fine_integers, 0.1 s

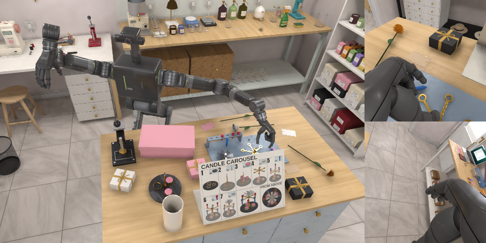R 479 -247 455, 0 0 -100, 100 0 0, 96, tips 15 -12 123, 21 106 124, 4 106 125, -13 107 122, -28 104 102. L 316 838 91, 56 -15 -82, -25 -97 0, 35, tips 15 -13 124, 15 -81 125, 6 -43 74, -10 -40 66, -22 -39 59. Base. Camera 1431 575 1186, -73 -14 -67, -21 98 2
47942,-24735,45473,22204,22194,37,9600,1494,-1202,12307,2112,10563,12424,395,10632,12533,-1255,10667,12163,-2815,10435,10223,31582,83783,9052,28990,-3733,9208,3452,1527,-1257,12419,1529,-8090,12548,646,-4327,7395,-971,-3990,6597,-2161,-3905,5917,0,0,0

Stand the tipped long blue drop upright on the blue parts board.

47941,-24744,45457,22205,22196,26,9600,1492,-1200,12307,2112,10562,12425,393,10631,12533,-1256,10666,12164,-2816,10434,10224,29631,88183,7688,29402,-2487,9206,3453,1533,-1266,12420,1533,-8045,12550,647,-4328,7406,-976,-3995,6553,-2143,-3901,5911,1,0,-1
